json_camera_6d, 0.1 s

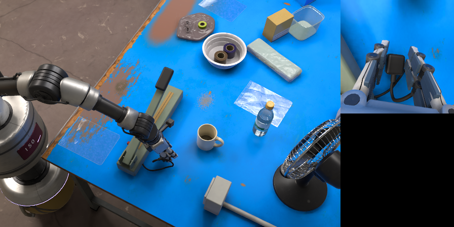R -8 155 1444, 35 44 83, 46 69 -56, 38. Camera 1376, -1 -53 -85
{"arm": {"position": [-0.008, 0.155, 1.444], "rotation": [0.816, -0.576, -0.034, 0.463, 0.689, -0.558], "gripper": 0.038}}

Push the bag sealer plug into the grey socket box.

{"arm": {"position": [-0.016, 0.154, 1.444], "rotation": [0.664, -0.738, -0.121, 0.603, 0.624, -0.497], "gripper": 0.029}}
